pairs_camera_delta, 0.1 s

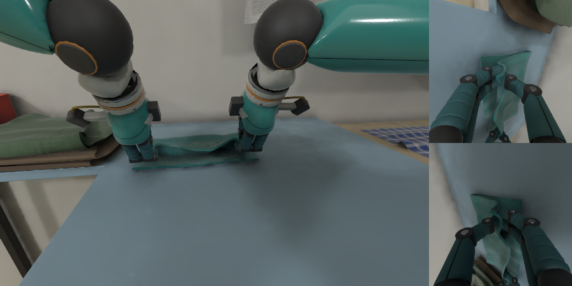R 62 -3 424, -8 49 87, 10 87 -48, 0, tips 0 -7 145, 12 3 147, -12 3 147. L -131 13 395, -6 49 87, -11 -87 48, 0, tips 0 4 146, 12 -4 147, -12 -4 147. Base. Head -8 23. Camera 980, 0 -92 -39

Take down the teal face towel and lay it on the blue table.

R: position x=+0 y=+0 z=+0 thumb thumb_x=+0 thumb_y=+23 thumb_z=-14 index index_x=+0 index_y=-18 index_z=-11 middle middle_x=+0 middle_y=-18 middle_z=-11 | L: position x=+0 y=+0 z=+0 thumb thumb_x=+0 thumb_y=-24 thumb_z=-16 index index_x=+0 index_y=+18 index_z=-11 middle middle_x=+0 middle_y=+18 middle_z=-11 | base forward=+0 left=+0 turn_left=+0.0
